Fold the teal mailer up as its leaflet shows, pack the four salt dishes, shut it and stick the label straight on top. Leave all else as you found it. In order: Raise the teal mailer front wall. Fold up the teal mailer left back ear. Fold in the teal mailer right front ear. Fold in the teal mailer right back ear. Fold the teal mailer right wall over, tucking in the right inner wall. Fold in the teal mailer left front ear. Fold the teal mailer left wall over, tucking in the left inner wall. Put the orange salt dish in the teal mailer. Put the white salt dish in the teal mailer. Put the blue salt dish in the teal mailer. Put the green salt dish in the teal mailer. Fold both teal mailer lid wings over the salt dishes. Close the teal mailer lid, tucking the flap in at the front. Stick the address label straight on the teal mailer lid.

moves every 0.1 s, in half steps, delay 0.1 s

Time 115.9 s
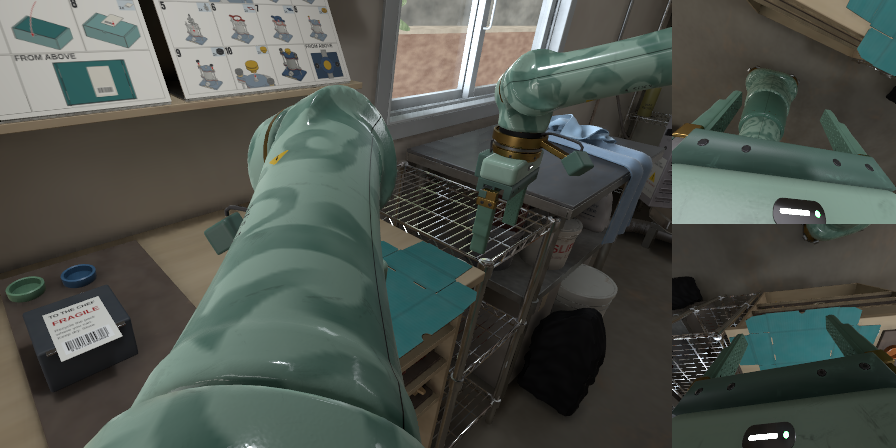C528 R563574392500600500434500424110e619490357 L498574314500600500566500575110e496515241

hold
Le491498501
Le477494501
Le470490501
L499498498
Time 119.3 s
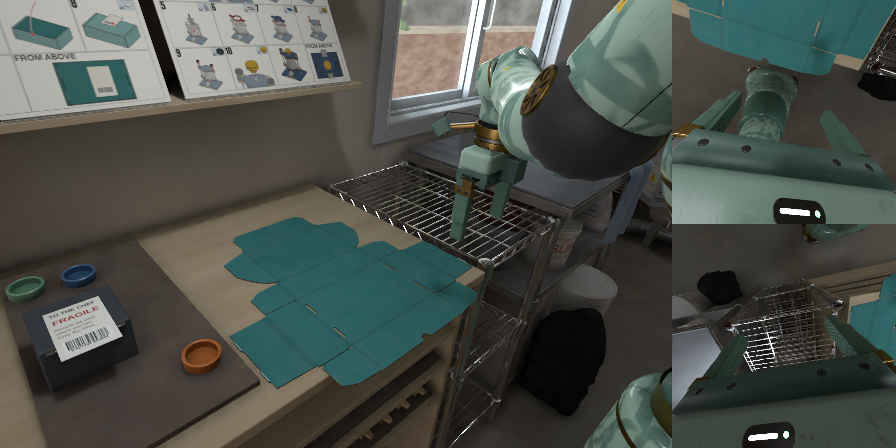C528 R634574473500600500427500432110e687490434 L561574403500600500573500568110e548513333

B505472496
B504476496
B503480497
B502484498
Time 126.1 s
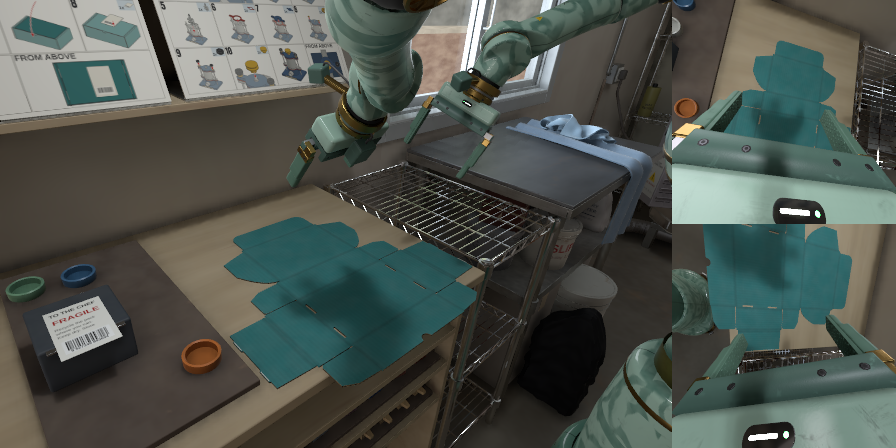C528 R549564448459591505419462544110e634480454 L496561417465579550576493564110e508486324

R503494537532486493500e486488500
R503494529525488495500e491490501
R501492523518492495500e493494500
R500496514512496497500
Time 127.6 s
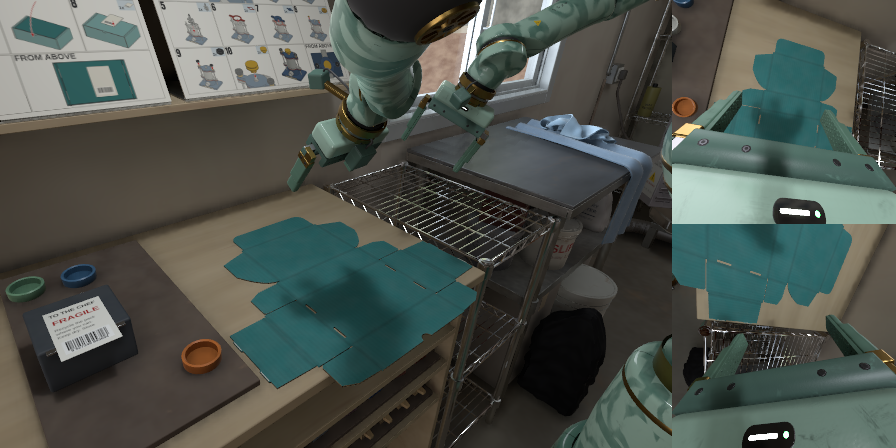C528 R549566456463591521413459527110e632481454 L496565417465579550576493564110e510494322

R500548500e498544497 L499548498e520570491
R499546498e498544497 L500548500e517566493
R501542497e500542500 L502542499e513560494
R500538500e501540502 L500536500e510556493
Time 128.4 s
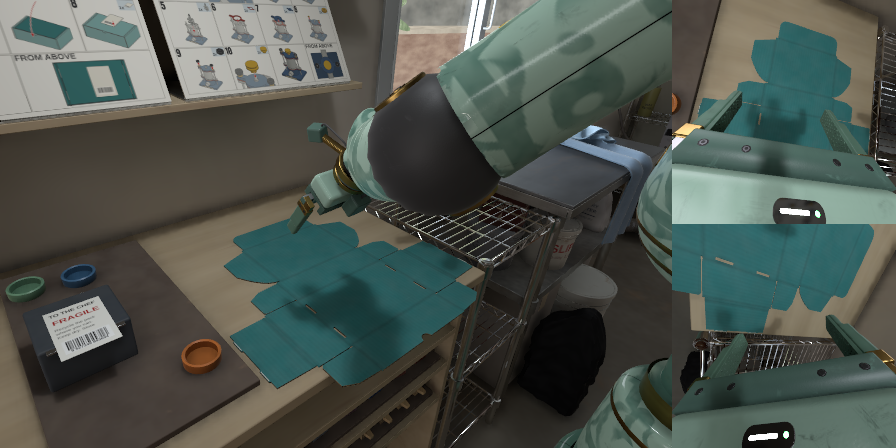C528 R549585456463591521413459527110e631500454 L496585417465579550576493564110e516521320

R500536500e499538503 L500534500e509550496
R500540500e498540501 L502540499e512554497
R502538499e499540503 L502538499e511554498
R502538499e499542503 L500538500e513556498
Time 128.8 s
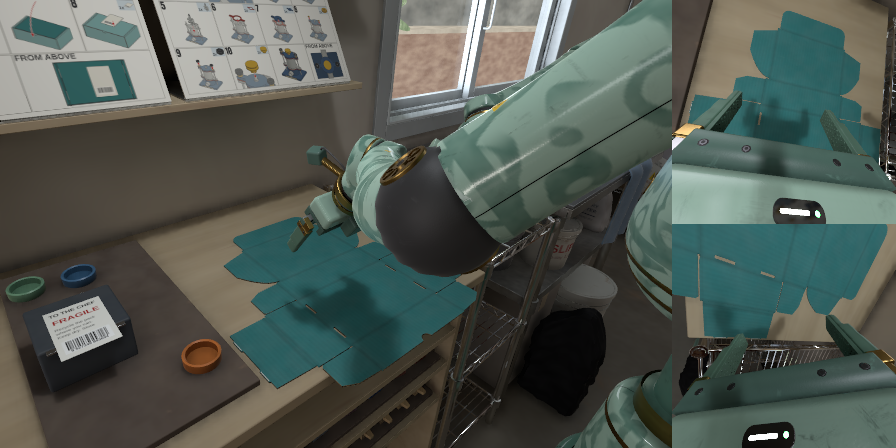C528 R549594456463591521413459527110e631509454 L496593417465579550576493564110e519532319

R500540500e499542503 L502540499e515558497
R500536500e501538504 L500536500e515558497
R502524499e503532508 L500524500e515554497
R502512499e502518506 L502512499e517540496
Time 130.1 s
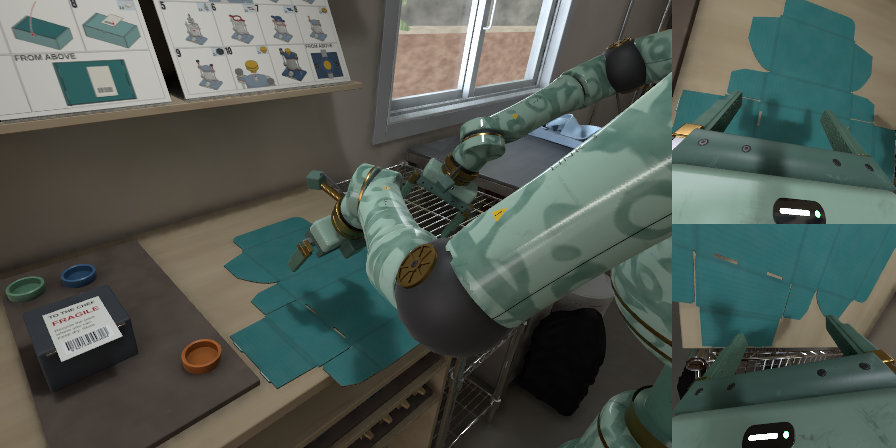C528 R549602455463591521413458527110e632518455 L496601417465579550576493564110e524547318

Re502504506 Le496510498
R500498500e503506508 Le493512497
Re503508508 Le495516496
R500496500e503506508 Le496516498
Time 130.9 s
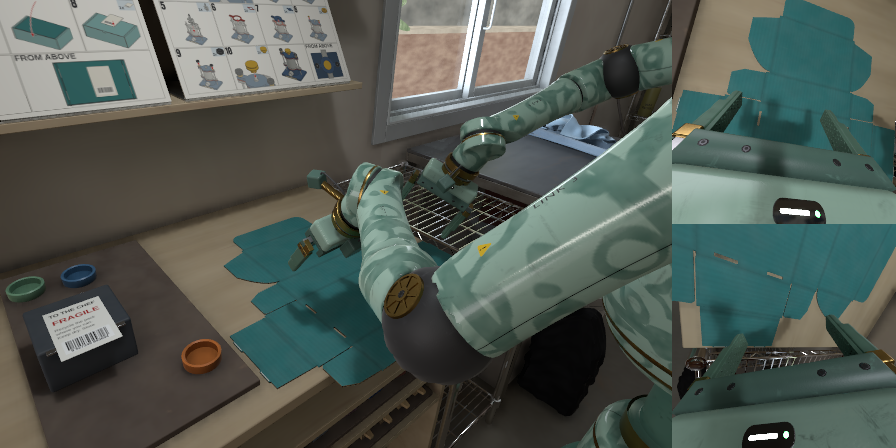C528 R549602456463590521413458527110e633521459 L496601417465579550576493564110e521555317

Re502512511 Le492524498
Re502514511 Le491528501
Re502514513 Le491530501
Re502514513 Le488530501
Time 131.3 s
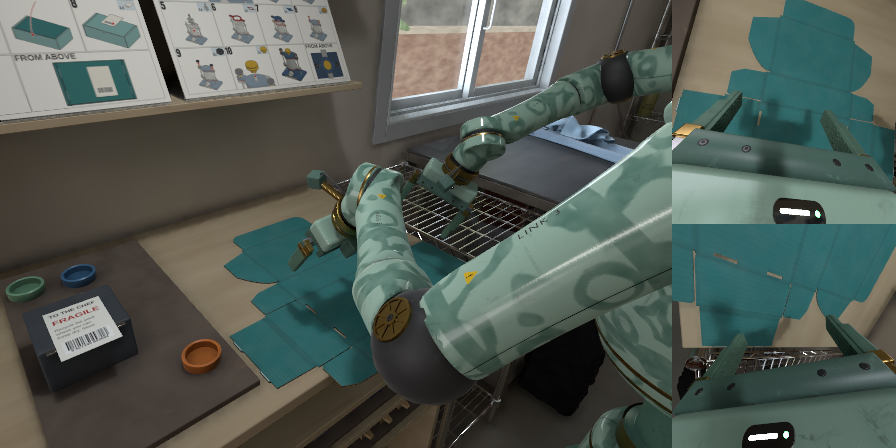C528 R549602456463590521413458527110e633524462 L496601417465579550576493564110e519561317

Re502516513 Le489530502
Re502516513 L500498500e489532502
Re502516513 Le489534505
Re502516513 Le487534506
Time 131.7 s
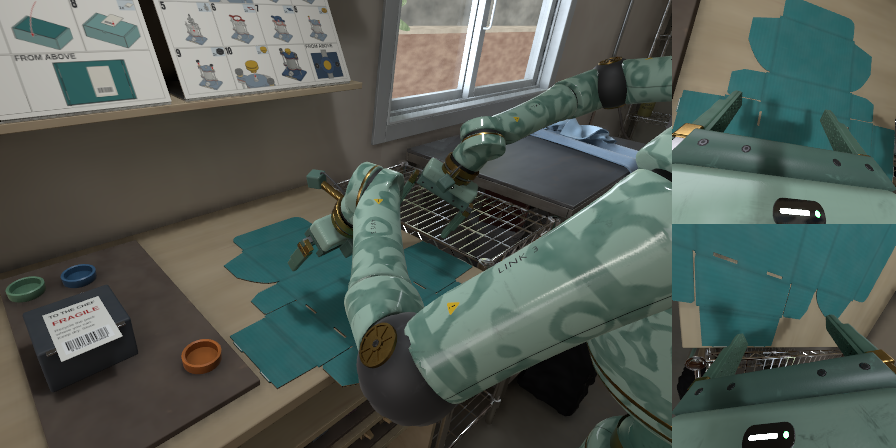C528 R549602456463591521413458527110e634528465 L496601417465579550576493564110e517568317

R500498500e502516513 Le487534506
Re501518512 Le487534506
Re501516512 Le487532509
R502500499e501516512 Le487532509
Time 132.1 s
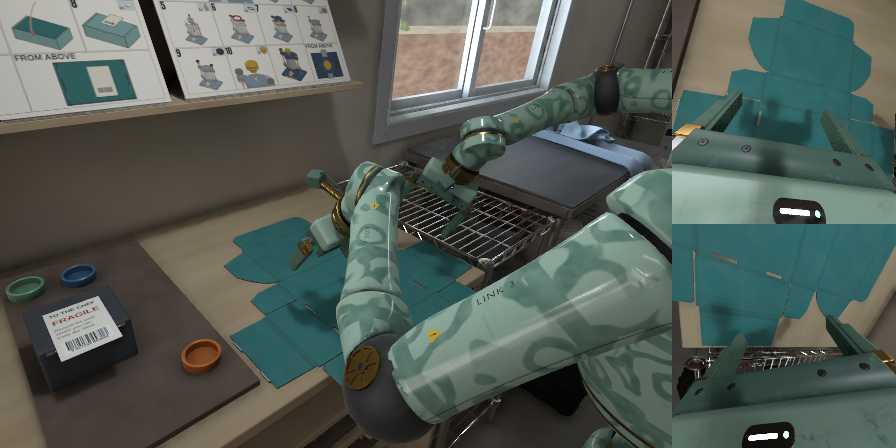C528 R549602456463590521413458527110e634532467 L496601417465579550576493564110e514575319

Re500516510 Le488532511
Re500516510 Le488532511
Re498518511 Le486532512
Re498518511 Le485532513
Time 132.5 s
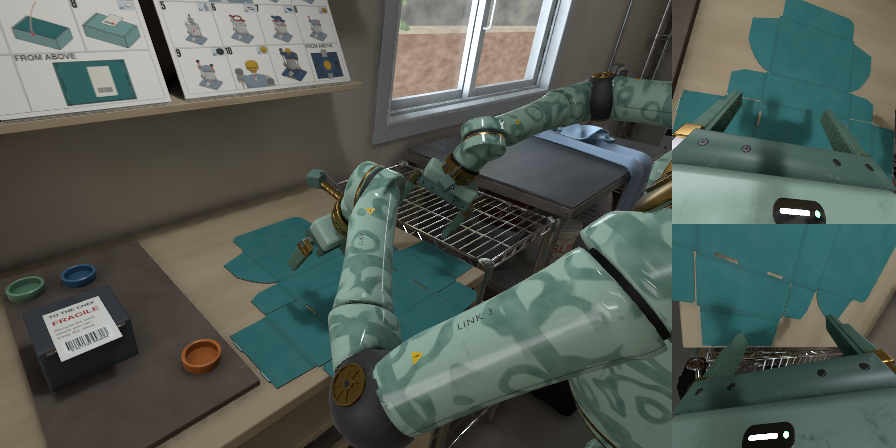C528 R549602455463590521413458527110e635535470 L496601417465579550576493564110e511582321

Re498518511 Le486532515
Re498518511 Le486530515
R503500501e498518511 Le485530517
Re498518511 Le484530518
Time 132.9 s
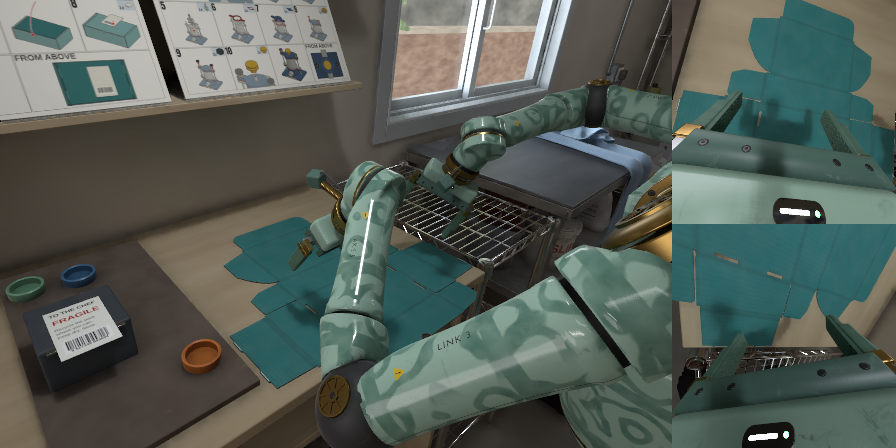C528 R549602455463590521413458527110e634539472 L496601417465579550576493564110e508589325

Re495518511 L503500501e484530518
Re494518509 Le482528520
Re494518509 Le482526520
Re494518509 Le482524520
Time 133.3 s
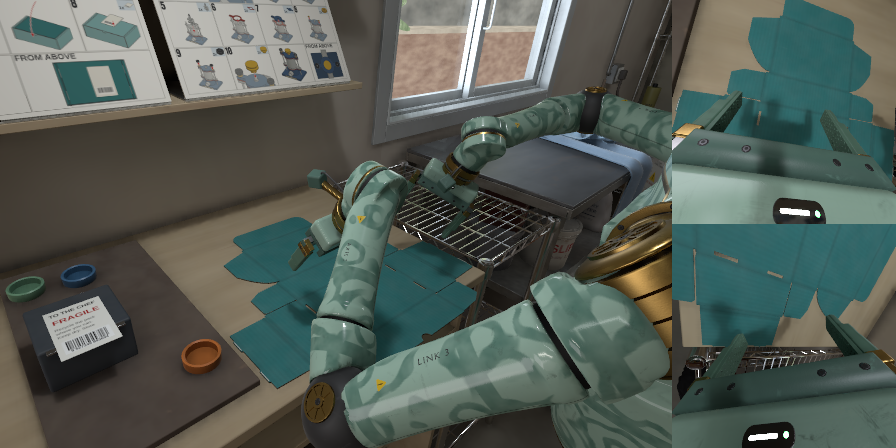C528 R549602456463591521413458527110e634543475 L496601417465579550576493564110e504596329

R500500500e494518509 Le479522519
Re494518509 Le477522520
R500500500502500499500e494520509 Le476520521
Re494520509 Le475516520
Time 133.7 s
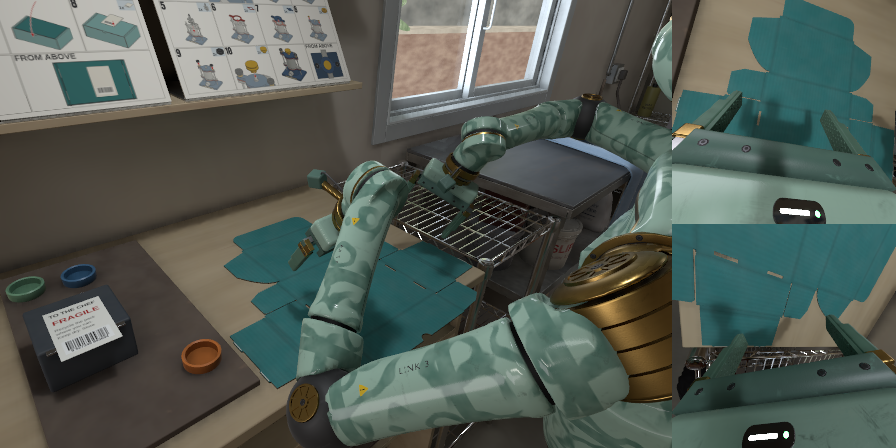C528 R549602456463590521413458526110e633548477 L496601417465579550576493564110e499601333

Re494518509 Le474512518
Re496518508 Le472508516
Re496518508 Le473506514
Re496516508 L500500500e476504511
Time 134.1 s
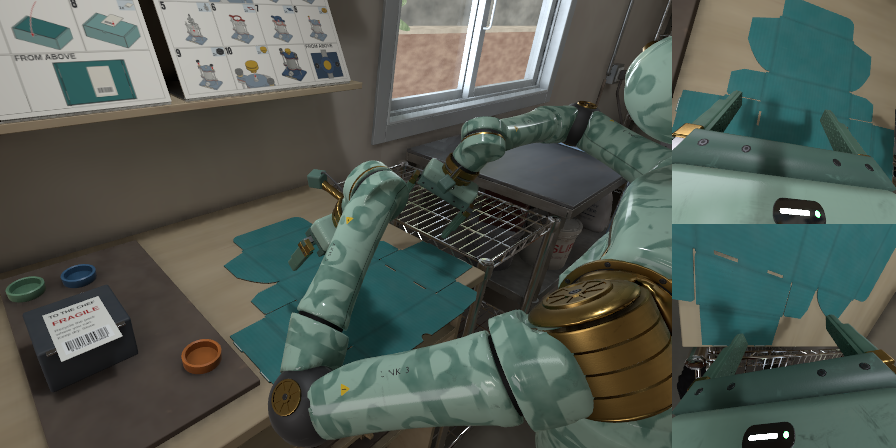C528 R549602456463591521413458526110e632552479 L496601417464579550576493564110e493602337

R502500499e497514507 Le478502510
R502502499e496512505 L502500499e481500508
Re496510505 Le485498506
Re496508505 Le486498505
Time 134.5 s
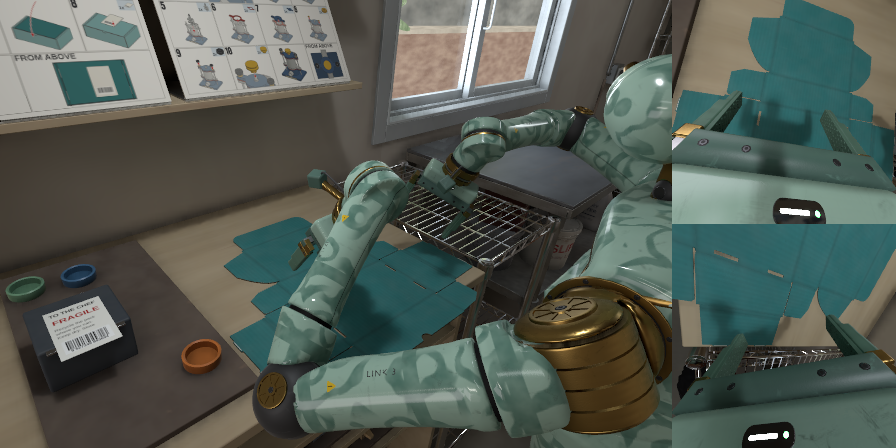C528 R549602456463590521413458526110e631554480 L496601417464579550576493564110e489602339

Re498508504 Le486500505
hold
R500502500e498508504 L500502500e492500503
Le492500503
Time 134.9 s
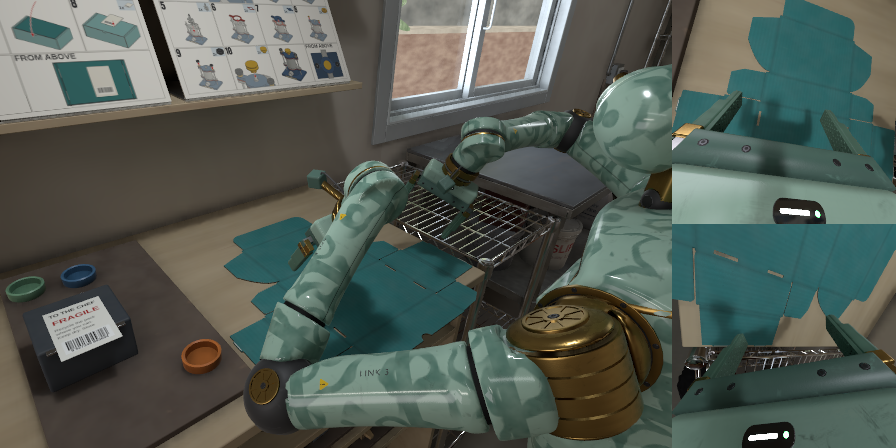C528 R549602456463591521413458526110e631556481 L496601417464579550576493564110e486602340

hold
hold
hold
L502500499
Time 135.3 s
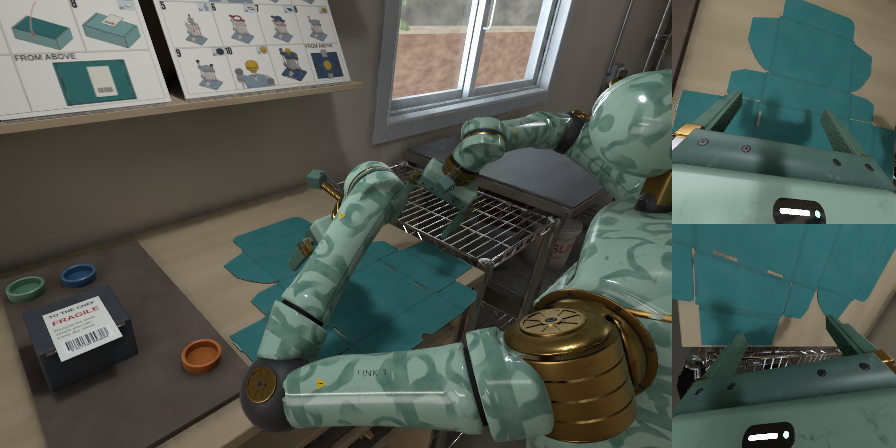C528 R549602456463591521413458526110e631556481 L496601417464579550576493564110e486602340

hold
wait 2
L503500501
L505504504496506501500
L512508507489516502500e495490506
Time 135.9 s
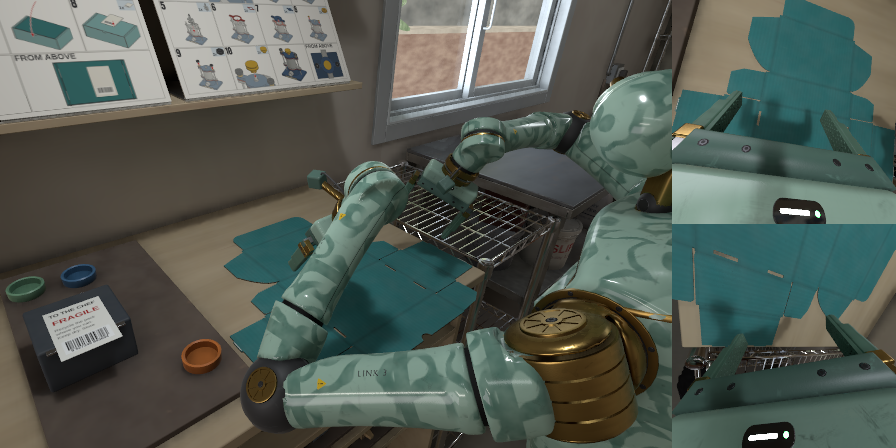C528 R549602456463591521413459526110e631556481 L496601417465579550577494564110e486602341

L520514511482526505500e494480509
L525522515476536507500e495474513
L531526517470546506500e494470516
L533530516466552506500e494462519
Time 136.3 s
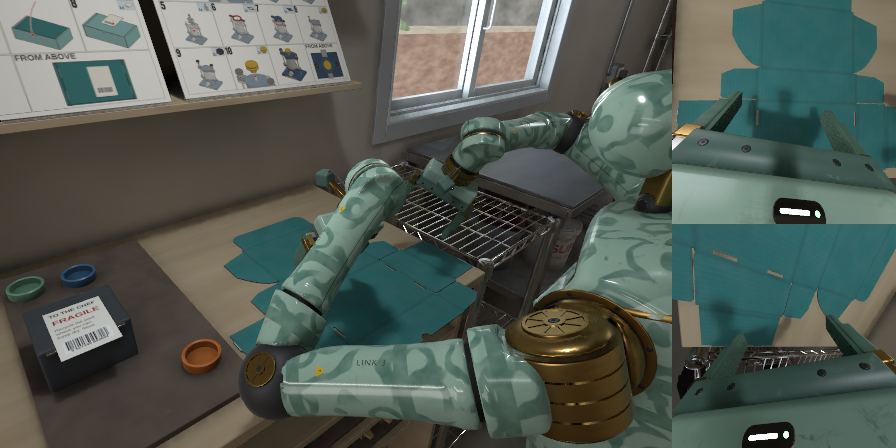C528 R549602456463591521413459526110e631556481 L501605420472585544589506544110e485596344

L531532513464558508500e495456521
L528532510463562506500e495452521
L523530506463564503500e496448519
L516528501466562499500e497446517
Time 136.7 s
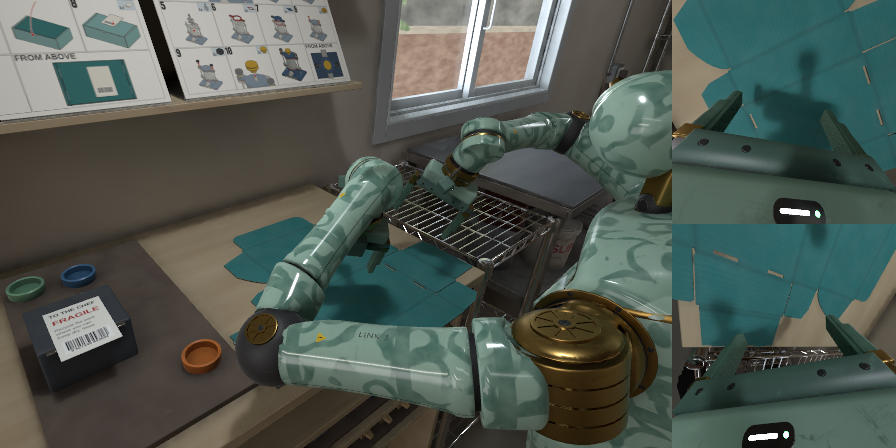C528 R549602456463591521413459526110e631556481 L507613423484595528598517497110e484586348

L506524498467560498500e497444514
L499520498472556498500e501444512
L492514498478550496500e503444508
L485508496484542494500e502448503
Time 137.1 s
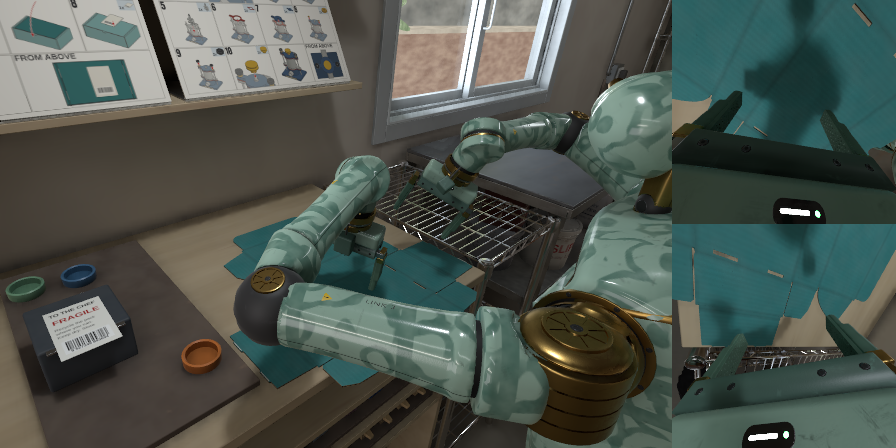C528 R549602456463591521413459526110e631556481 L508618423494599509587510451110e484573351

L479504497488536496500e503452501
L477500499491530497500e504460502
L480496499495524496500e503468498
R502498499 L483496500498518497500e502478496
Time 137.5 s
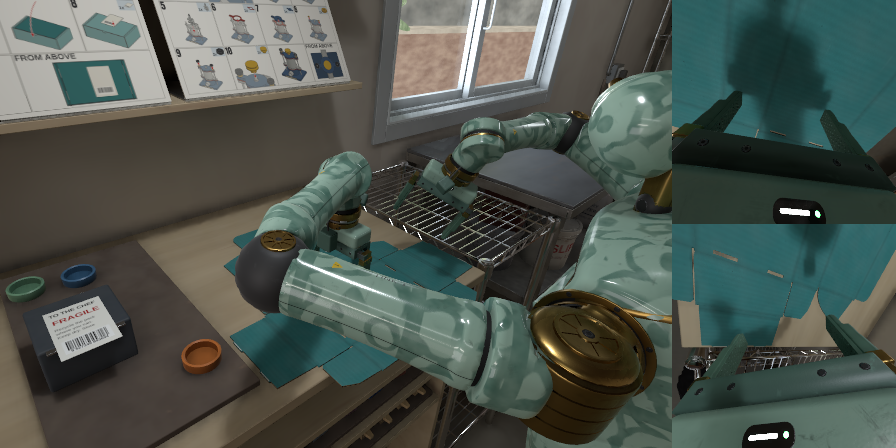C528 R549602456463591521413459526110e631557481 L503619422499600501571502430110e485564352

L487496499499510498500e503482501
L494498499500504500500e502490503
L500498500500502500500
hold
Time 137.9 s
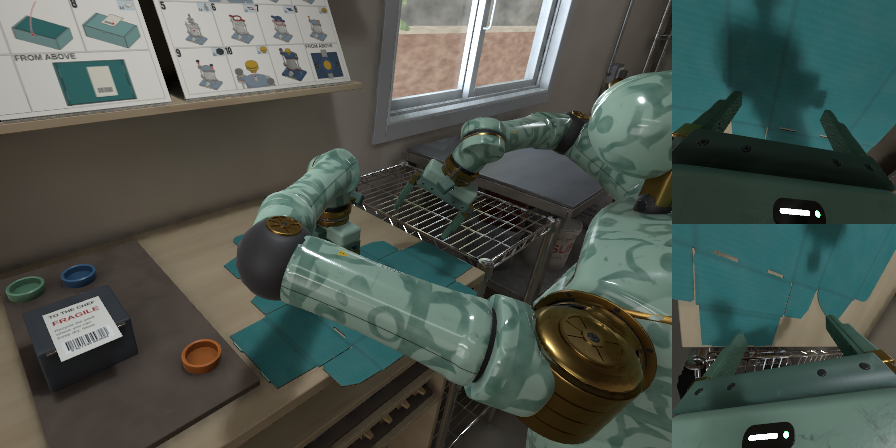C528 R549602456463591521413459526110e631556481 L501619423500600500566500425110e485562352

L502500499
hold
R502500482498506501500 L500500500500500500492
R503502440498518504500 L500504500
R502504407500526507500 L501506497500500500492
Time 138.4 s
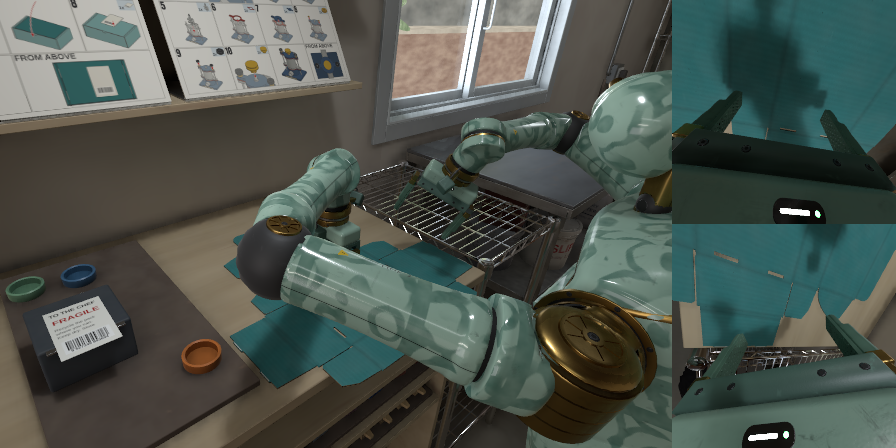C528 R549602452464591522414458530110e627556480 L501619423500600500566500425102e485562352

R503504394500530507500 L501506497
R506504395498532508500 L502506499501500502492
R505504397498532508500 L500508500
R504506396498530508500 L502508499500500500492
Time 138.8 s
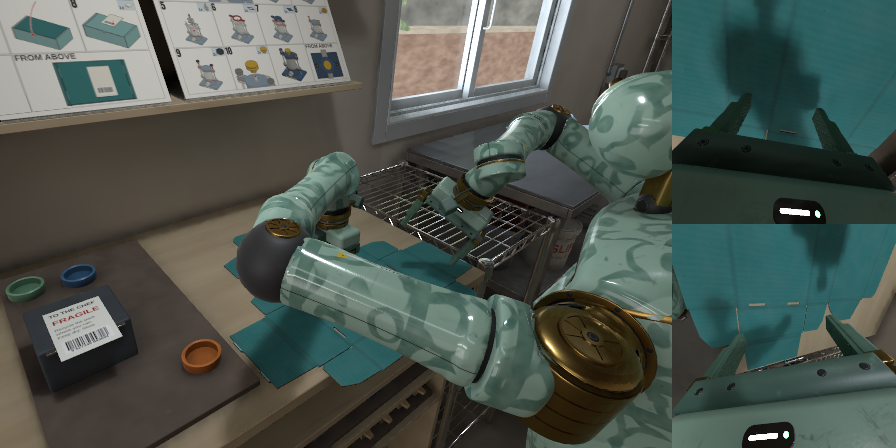C528 R550603430464588530426453549110e608551470 L501621423500600500566500425086e485563352

R506508395497530507500 L501506497
R504524410497526507500 L502506499500500500492
R502560443498516504500 L500508500
R501570473499508503500 L500506500
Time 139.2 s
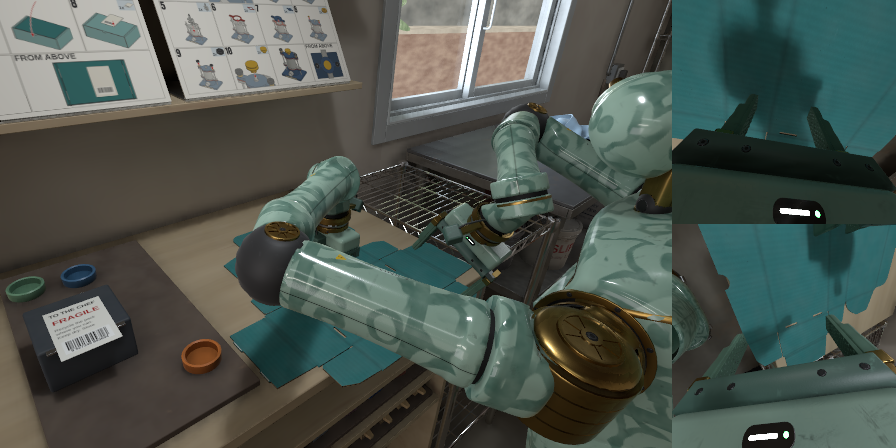C528 R550608409467587537441450564110e590552455 L501623422500600500566500425070e485564352

R500540490 L501502502
R502510496498500501500
hold
hold
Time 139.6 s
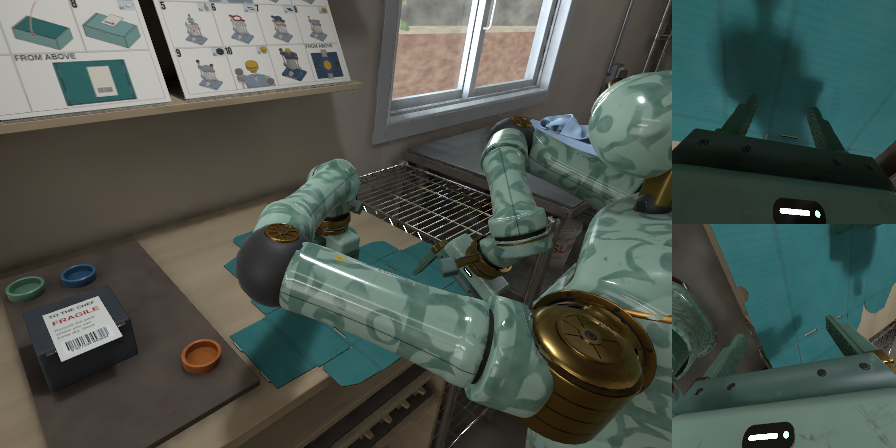C528 R550616407467587538443450565110e588555454 L501623423500600500566500425070e485564352

R496522505 L501510497
R492546510e497516502 L502520496
R486552515 L502520499
R484544518e499516503 L500516500
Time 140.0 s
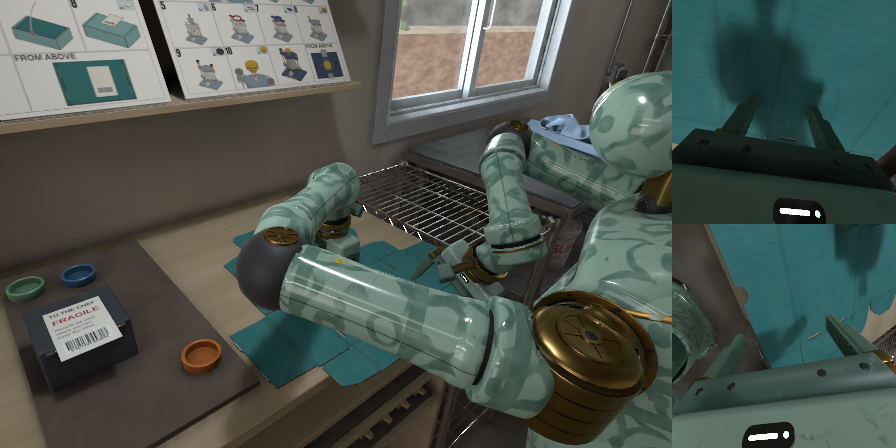C528 R548623408467587538443450565110e587558454 L501626422500600500566500425070e484566352

R487526516e503504505 L500514500
R489504512e505492504 L500516500
R491476508
R496454505500500500485
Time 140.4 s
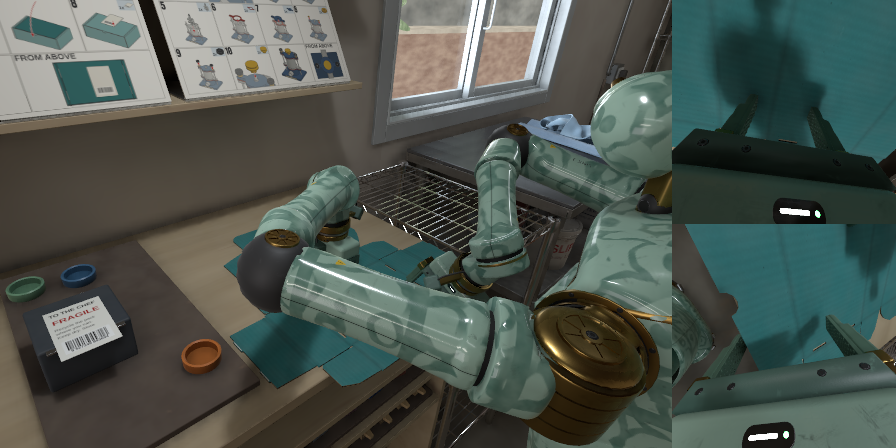C528 R546627411467587537443450565110e588557455 L501627422500600500566500425070e484566352

R498444504
R491444508501500502471
R485450513
R477458523503502505475
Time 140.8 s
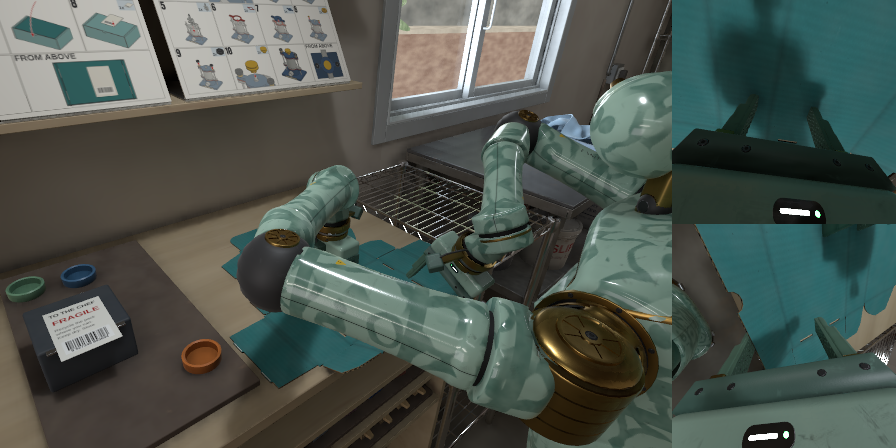C528 R545615412467587538443450565069e592550456 L501627423500600500566500425069e484566352

R473474528507502507500
R468492534510500508500
R464506539507500507500
R463516542
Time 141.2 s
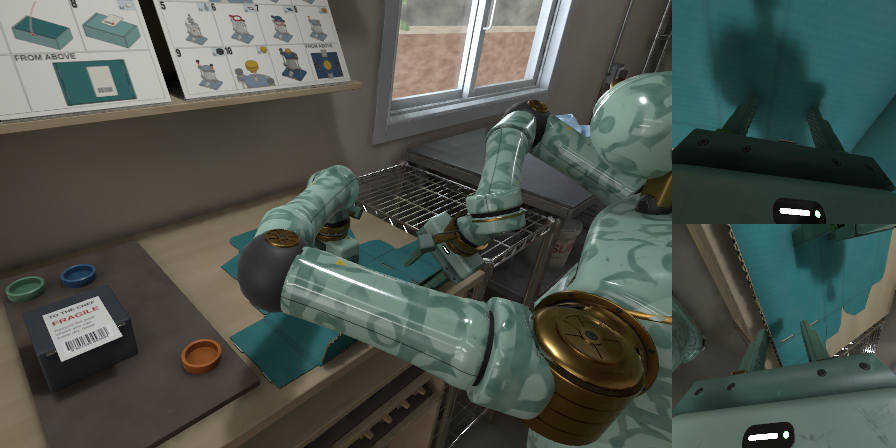C528 R540611418464583542445445562045e594547457 L501627423500600500566500425069e484566352

R467522537502502503500
R476522529
R482522520503500501500
R489522515
